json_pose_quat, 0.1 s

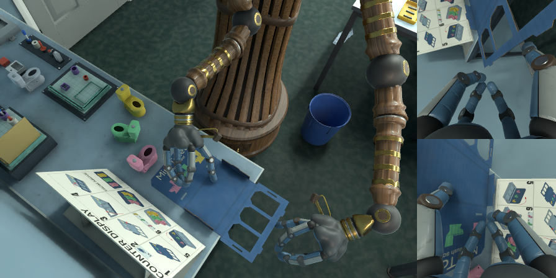R 801 -36 56, 78 25 -58, 52 -78 36, 101, tips 0 -106 180, 15 0 179, 0 15 179, -15 0 179. L 919 307 49, 46 -74 -50, -82 -13 -56, 104, tips 0 110 179, 15 0 179, 0 -15 179, -14 0 179. Camera 1127 120 1007, -46 -12 -88, -29 96 2
{"right": {"position": [0.801, -0.036, 0.056], "rotation": [0.033, 0.824, 0.333, 0.457], "gripper": 0.101, "thumb": [0.000, -0.106, 0.180], "index": [0.015, 0.000, 0.179], "middle": [0.000, 0.015, 0.179], "ring": [-0.015, 0.000, 0.179]}, "left": {"position": [0.919, 0.307, 0.049], "rotation": [0.079, 0.566, -0.655, 0.495], "gripper": 0.104, "thumb": [0.000, 0.110, 0.179], "index": [0.015, 0.000, 0.179], "middle": [0.000, -0.015, 0.179], "ring": [-0.014, 0.000, 0.179]}}

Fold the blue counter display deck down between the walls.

{"right": {"position": [0.803, -0.037, 0.049], "rotation": [0.058, 0.818, 0.343, 0.458], "gripper": 0.105, "thumb": [0.000, -0.110, 0.179]}, "left": {"position": [0.915, 0.296, 0.056], "rotation": [0.078, 0.569, -0.653, 0.495], "gripper": 0.105, "ring": [-0.015, 0.000, 0.179]}}
